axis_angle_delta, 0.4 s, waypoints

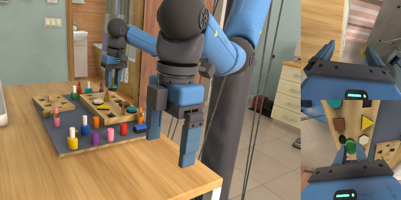R 353 -209 128, 2 -12 -99, 99 12 0, 31. L 505 385 185, 0 0 -100, 0 100 0, 94. Base. Camera 761 705 409, -52 -79 -32, -85 53 7

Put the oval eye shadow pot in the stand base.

right position: -3.3 -1.6 -4.5; rotation: -0.03 -0.02 -1.00 7.2; gripper: 2.8
left rotation: 0.90 -0.39 -0.18 0.1
base: 0.0 0.0 0.0
